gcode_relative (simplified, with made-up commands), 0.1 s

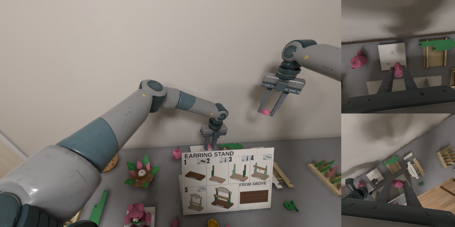R 768 -180 385, -1 0 -100, -24 -97 0, 38. L 692 24 113, -1 0 -100, 50 -86 -1, 29. Base. Camera 139 33 743, 74 32 -60, 39 -92 0

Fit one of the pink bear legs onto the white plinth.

T1 G91 G1 X0.0 Y0.0 Z0.0 A0.0 B0.0 C0.0 S28.5
T2 G91 G1 X-0.4 Y-0.1 Z-8.0 A0.0 B0.0 C0.0 S0.0
